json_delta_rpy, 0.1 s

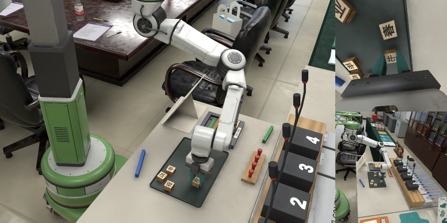R 544 -418 30, 0 0 -100, 87 -50 0, 29. Base. Camera 429 -1313 1042, -1 80 -61, 100 3 3

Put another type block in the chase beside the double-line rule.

{"arm": {"position": {"x": 0.1, "y": 0.0, "z": 6.3}, "grip": 0.20}}
